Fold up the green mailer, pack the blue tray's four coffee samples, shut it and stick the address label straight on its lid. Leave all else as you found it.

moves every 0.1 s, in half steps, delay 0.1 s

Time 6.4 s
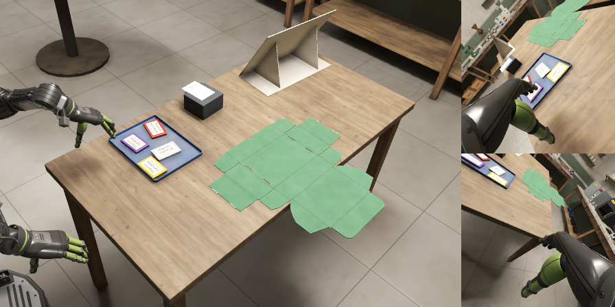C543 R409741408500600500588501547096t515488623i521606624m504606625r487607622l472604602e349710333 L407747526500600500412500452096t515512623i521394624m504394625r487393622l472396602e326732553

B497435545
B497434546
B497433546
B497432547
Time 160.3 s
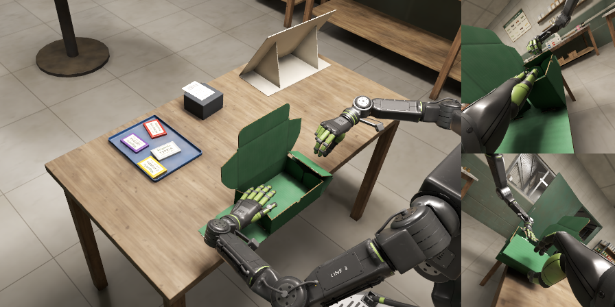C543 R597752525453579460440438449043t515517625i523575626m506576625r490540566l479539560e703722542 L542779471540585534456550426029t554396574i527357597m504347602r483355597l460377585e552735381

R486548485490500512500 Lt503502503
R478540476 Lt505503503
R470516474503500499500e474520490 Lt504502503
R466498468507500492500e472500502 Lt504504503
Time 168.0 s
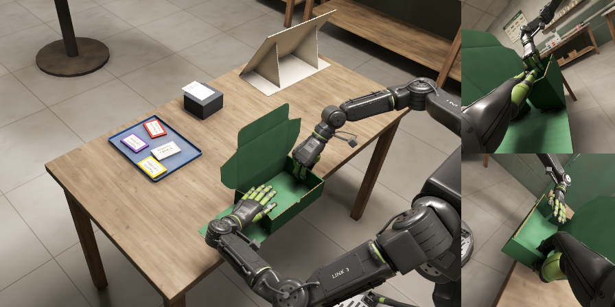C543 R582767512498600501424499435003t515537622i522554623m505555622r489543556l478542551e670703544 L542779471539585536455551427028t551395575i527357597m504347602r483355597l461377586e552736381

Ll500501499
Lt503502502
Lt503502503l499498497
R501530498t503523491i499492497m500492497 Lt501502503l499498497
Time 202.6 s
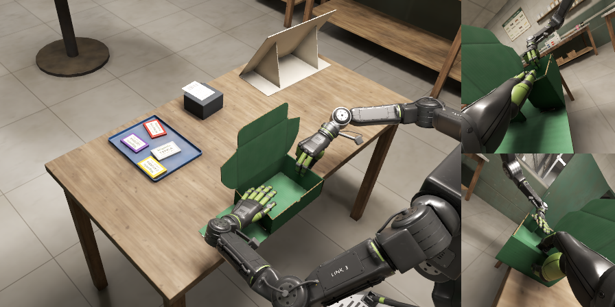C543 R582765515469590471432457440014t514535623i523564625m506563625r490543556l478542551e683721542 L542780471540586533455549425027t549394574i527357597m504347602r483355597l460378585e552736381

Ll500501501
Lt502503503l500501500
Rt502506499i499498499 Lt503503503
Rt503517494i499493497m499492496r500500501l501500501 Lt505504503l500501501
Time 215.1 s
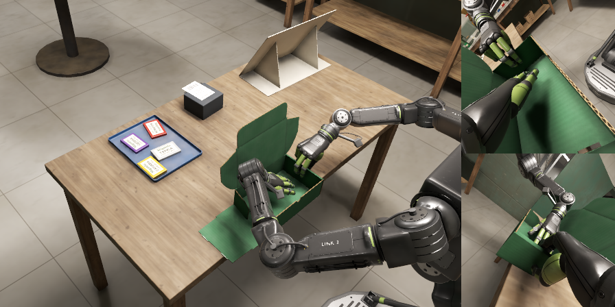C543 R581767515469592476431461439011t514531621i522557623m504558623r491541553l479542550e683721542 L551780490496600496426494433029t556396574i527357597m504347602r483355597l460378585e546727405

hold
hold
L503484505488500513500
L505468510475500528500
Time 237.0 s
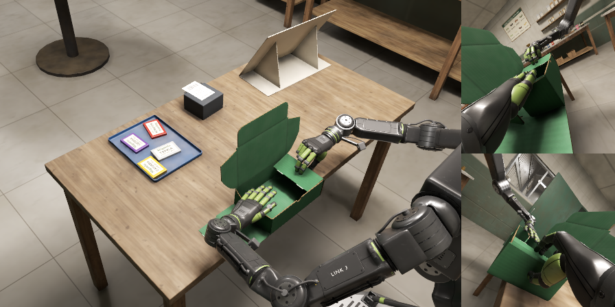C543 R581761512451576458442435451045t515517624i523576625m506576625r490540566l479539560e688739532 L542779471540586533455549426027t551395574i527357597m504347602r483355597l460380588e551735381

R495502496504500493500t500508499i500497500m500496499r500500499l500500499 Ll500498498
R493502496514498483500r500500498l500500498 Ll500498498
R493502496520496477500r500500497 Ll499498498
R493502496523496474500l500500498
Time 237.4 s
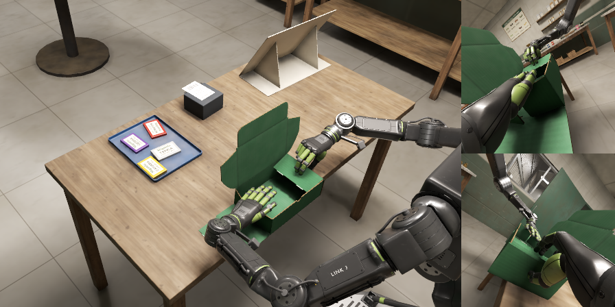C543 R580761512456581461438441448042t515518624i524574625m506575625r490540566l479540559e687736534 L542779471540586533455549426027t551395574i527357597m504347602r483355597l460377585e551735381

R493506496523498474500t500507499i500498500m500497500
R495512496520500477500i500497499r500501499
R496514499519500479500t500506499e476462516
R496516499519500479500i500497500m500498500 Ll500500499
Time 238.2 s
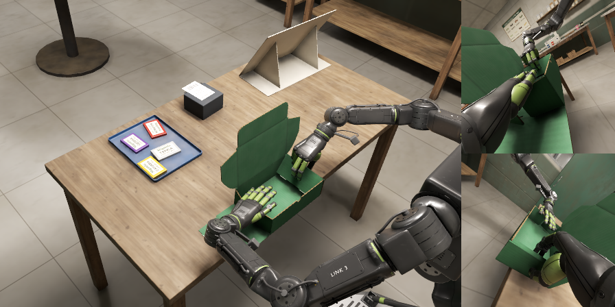C543 R580765512483597485427477436032t515524624i524570625m506570624r490541563l478540557e678722541 L542779471540586533455550426028t551395574i527357597m504347602r483355597l460378586e551735381

Rt500508499i499496499l501500499 Ll500498496
Rt501510498i499495499m500496499r500500498l500500498 Ll500498496
Rt501510498m500496499l500501498 Ll499497495
R498502499t501511498i500495499m500495499r500501497l500501498 Ll499497494
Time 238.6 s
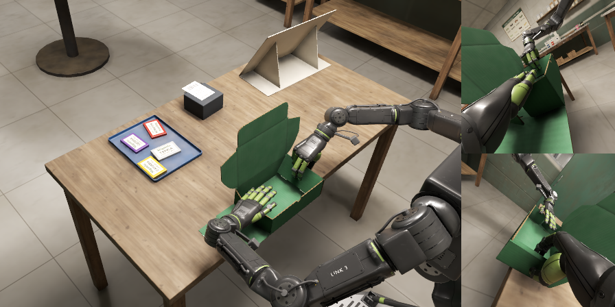C543 R580765513483597485427477436028t515526624i523568625m507568624r490541562l479540556e678722541 L542779471540586533455550426028t551395574i527357597m504347602r483355597l461378586e551735381

Rt501509498l501501498 Ll499496493
Rt500506499i500498500m500498500r500501497l500501498 Ll499496493
Rt500503500i500500501m500500501l500501498 Ll499496493
Rt500501500i500501500m500501500 Ll499497493
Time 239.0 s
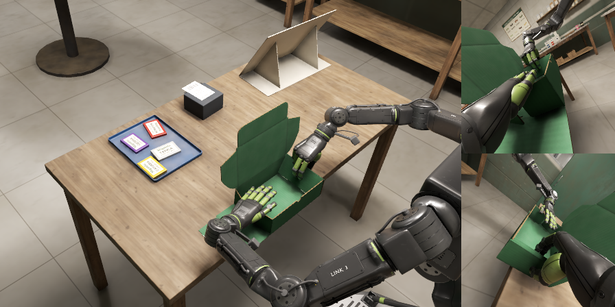C543 R580766513483597485427477436025t515527623i523566624m507566624r490542559l479541553e678722541 L542779471540586533455550426028t551395574i527357597m504347602r483355597l460375583e551735381

R500502500491500508500t500501500i500501500m499501500r499500501l500499500 Ll499497494
R504502501482500517500t499500500r499500502l501499502 Ll499497493
R507502504477500526500i500501500m500501500r500499503l501499503 Ll499497493
R508502507475500528500t501500500r500499503l501499503 Ll499498494
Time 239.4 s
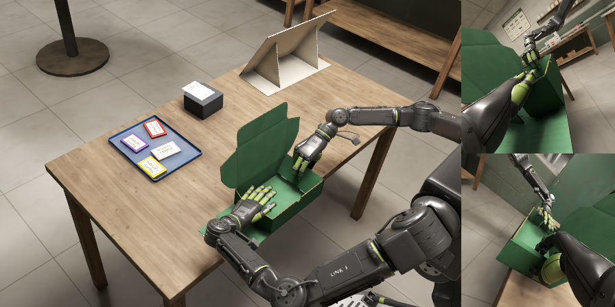C543 R580765513477595479428469438029t515525624i523568625m506568625r490542559l478541553e680725540 L542779471540586533455550426028t551395574i527357597m504347602r483355597l459373579e551735381

R506506506481500521500t501500500r500499503 Ll499498495
R503508505l500499502 Ll499499496
R499512502497500503500m500499500r500500502 Ll499499496
R499516502 Ll499499496
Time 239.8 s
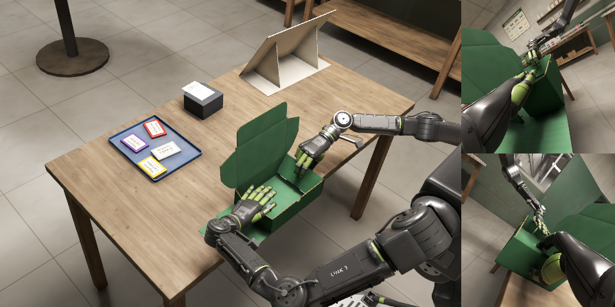C543 R581765513464587468434452442031t515524624i524570625m507570625r490541562l479539556e685732536 L542779471540586533455550426028t551395574i527357597m504347602r483355597l459371577e551735381

R499520502l500500501 Ll500499497
R499524502t500501500i500498500m500498500 Ll500500497
R500530500r500499500
R500532500i500499500r500499500l501500499 Ll500499496
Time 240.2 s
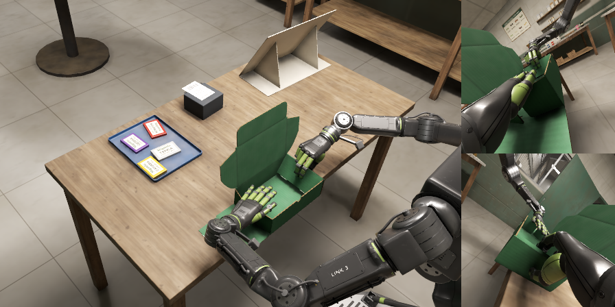C543 R581765513462587468435450442031t515524624i524570625m507570625r490541563l478539557e685733536 L542779471540586533455549426027t551394574i527357597m504347602r483355597l458371577e551735381

R500534500 Ll501501500
Rr500499501 Ll501502503
Rl500500501
Ll500502504
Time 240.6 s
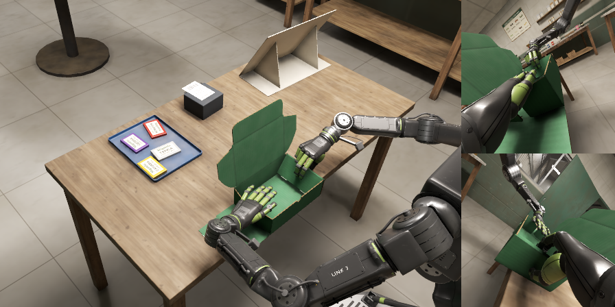C543 R581766513461587469436450442030t515524624i524569625m507569625r490542563l479539557e685734536 L542779471540586533455549426027t550394574i527357597m504347602r483355597l459372575e551735381

Rt500500501 Ll500502504
Rm500500499r500498502 Ll501502504
Ri499500500m499500500 Ll501502503
Rt500501500i498497501m498496501r500499501 Ll501502503
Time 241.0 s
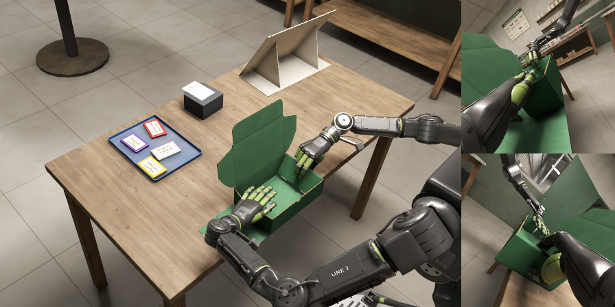C543 R581766513461587469436450442031t515523625i524569625m507569625r490542563l479539558e686734536 L542779471540586533455550426027t550394574i527357597m504347602r483355597l459374579e551735381

Rt500501499i498497500m498496501 Ll500502503
Ri498497500m498496501 Ll500502503
Ri498497500m498496500 Ll500502503
Ri499497500m498496501 Ll500502503
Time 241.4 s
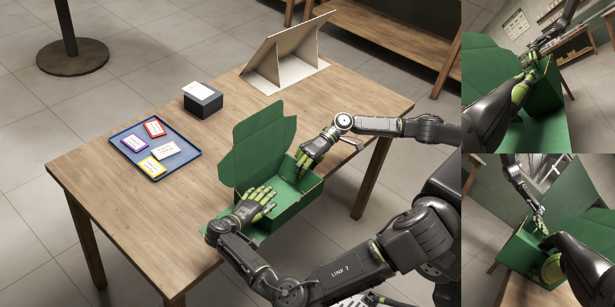C543 R581766513461586469436450442029t515523624i522567626m504567627r489542563l478539558e686734536 L542779471540586533455550426027t550394574i527357597m504347602r483355597l460377583e551735381

Ri499497500r500500501 Ll500502503
Ll500502503
Ll500502503
Ll499501501
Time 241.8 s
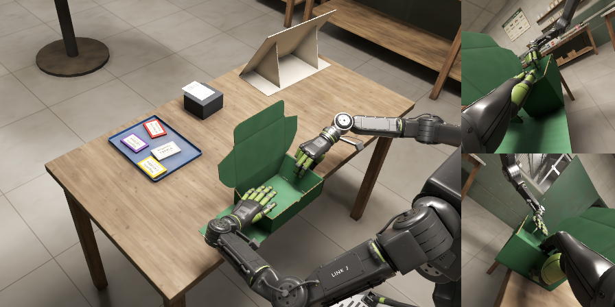C543 R581766513461586469436450442027t515523624i520565626m502565628r489543563l478539558e686734535 L542779471540586533455550426027t550394574i527357597m504347602r483355597l461379586e551735381

R500530500 Ll499499500
hold
Ll500499499
Ll500501501
hold
Ll500499499
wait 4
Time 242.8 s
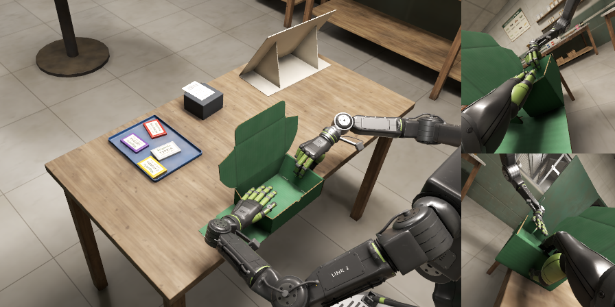C543 R581766513461586469436450442027t515523624i520565626m502565628r489543563l478539558e686734535 L542779471540586533455550426027t550394574i527357597m504347602r483355597l460377585e551735381

hold
Ri501493499m502494497
Ri502493500m502489497 Ll500501500
hold
Ll499499499
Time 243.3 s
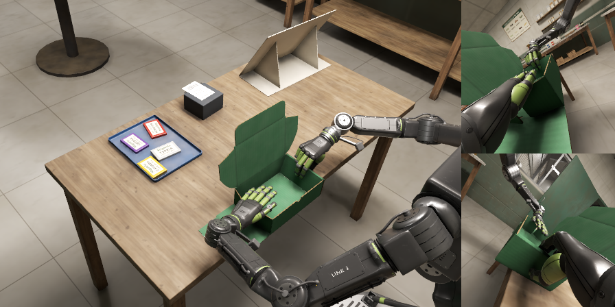C543 R581766513460586469436450442022t515523624i522560626m504559627r489543563l478539558e686734535 L542779471540586533455550426027t550394574i527357597m504347602r483355597l460378586e551735381

Ll499500500
Ll499500500
Rr500500501
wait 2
Ll501501500
hold
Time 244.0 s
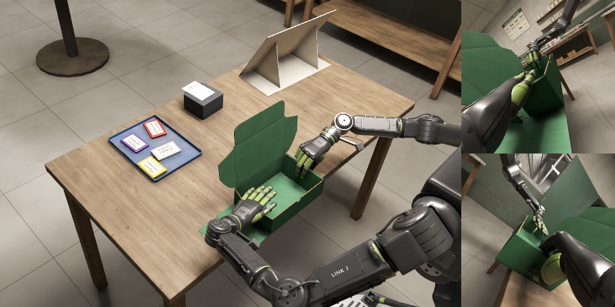C543 R581766513460586469436450442020t515524624i522558626m504557627r489544562l478539558e686734535 L542779471540586533455550426027t550394574i527357597m504347602r483355597l459377584e551735381

hold
Ll500499499
R500526500 Ll499498498
R500518500
R502510501 Ll500499500
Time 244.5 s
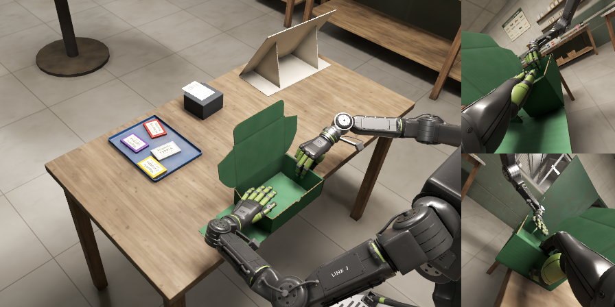C543 R581766513460586469436450442020t515524624i522558626m504557627r489544562l478539558e686734535 L542779471540586533455550426027t550394574i527357597m504347602r483355597l460377584e551735381

R501502503 L503524497l500500501
R499498502 L503520497l500502503
R499498502i500498500 L505518497l500504504
Ri500497500 L505516497l500503504
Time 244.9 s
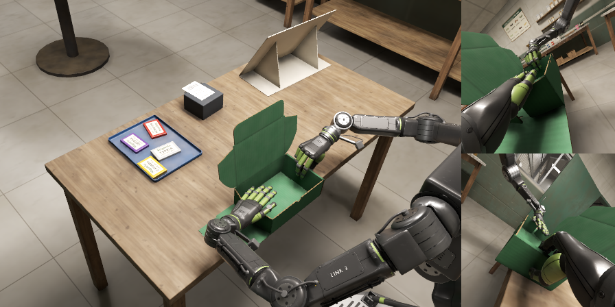C543 R581766513463587468435451442020t515524624i522559626m504558627r489543563l479539558e686733536 L542779471540586533455550426027t551395574i527357597m504347602r483355597l460376583e551734380

hold
L505516497
R502500501 Ll500501500
Ri500498499 Ll500501500
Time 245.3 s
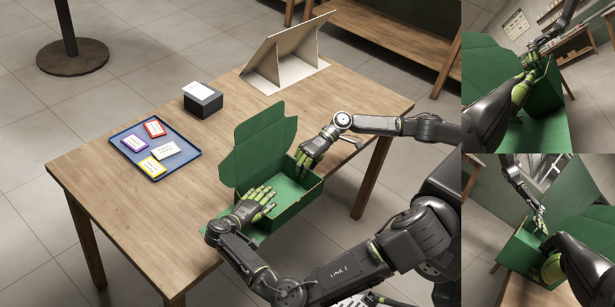C543 R581766513463587467434451443018t515524624i522557627m504557627r489543563l479539558e685733536 L542779471539586533455550426028t551395574i527357597m504347602r483355597l460378587e551734380

hold
hold
Lt500501501l500499499
L505514497
L505512497l500499499
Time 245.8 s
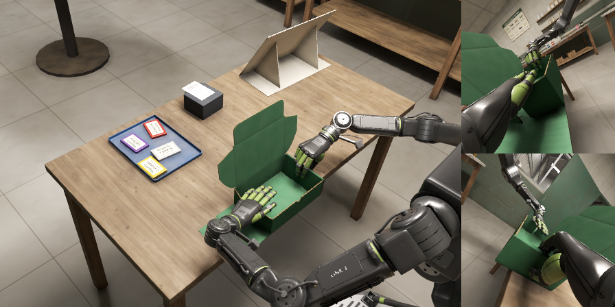C543 R581766513463587467434451443018t515524624i522557626m504557626r489543563l479539558e686733536 L542779471540586533455550426028t551395574i527357597m504347602r483355597l460379587e551734380

Ri500499500 L505508497t500500501
L505506497
hold
L504506499t500501500l500500501
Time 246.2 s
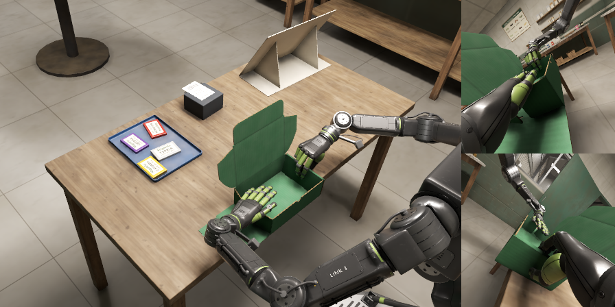C543 R581766513463587467434451443018t515524624i522557626m504557626r489543563l479539558e686733536 L542779471540586533455550426028t551395575i527357597m504347602r483355597l460378585e551734380

Lt499500500
Lt499500500l499500500
L505506497t499499500l499499499
Ll499500500
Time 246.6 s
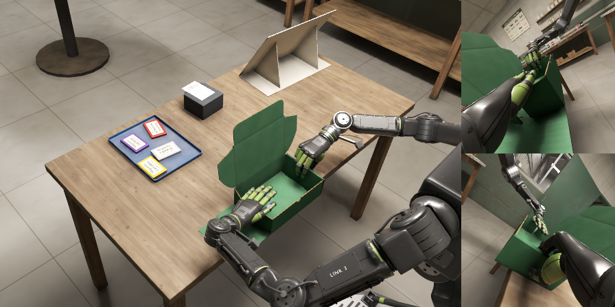C543 R581766514463587467434451443018t515524624i522557626m504557626r489543563l479539558e686733536 L542779471540586533455550426028t550395574i527357597m504347602r483355597l460378586e551734380

Ll500499499
Lt501501501l500500499
Lt502502501
L503504499
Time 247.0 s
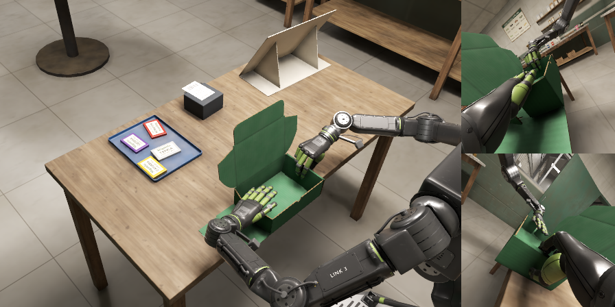C543 R581766513463587467434451443018t515524624i522557626m504557626r489543563l479539558e686733536 L542779471540586533455550426027t550394574i527357597m504347602r483355597l460378586e551734380

L503500499t500501501
L504496499t499500500l500498497
L504494499t499499500l500498496
L503494499l500497496
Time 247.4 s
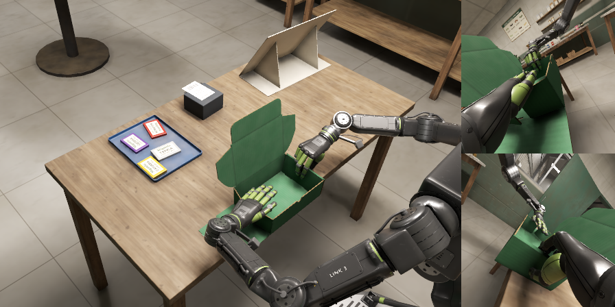C543 R581766514463587467434451443018t515524624i522557626m504557626r489543563l479539558e686733536 L542778471540586533455549426028t550395575i527357597m504347602r483355597l460379588e551734380

L503494499t499499500l500498497
Lt499500500
Lt504501500
hold
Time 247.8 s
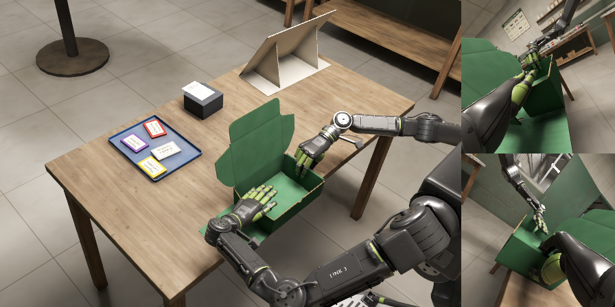C543 R581766514463587467434451443018t515524624i522557626m504557626r489543563l479539558e686733536 L542778470540586533455549426027t550394575i527357597m504347602r483355597l461379588e551734379

Lt505502500
Lt502501500
hold
Lt501500500
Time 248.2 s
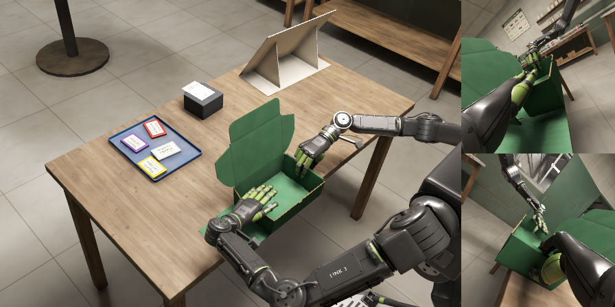C543 R581766514463587467434451443018t515524624i522557626m504557626r489543563l479539558e686733536 L542778470540586533455549426029t555396574i527357597m504347602r483355597l461379588e551734379

L504498499
hold
Lt501500500
hold
Lt502501500
Lt499500500
